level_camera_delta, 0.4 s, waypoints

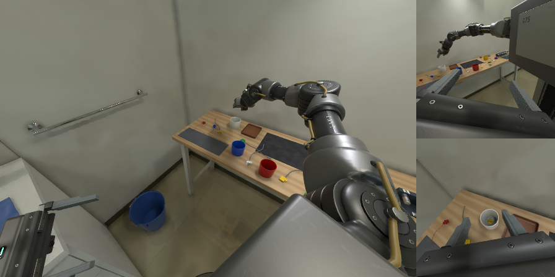R 209 405 840, -2 62 79, 100 0 3, 70. L -243 320 104, 93 9 36, 31 32 -89, 110. Camera 607, 0 63 78, 100 0 0

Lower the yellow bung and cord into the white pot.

done
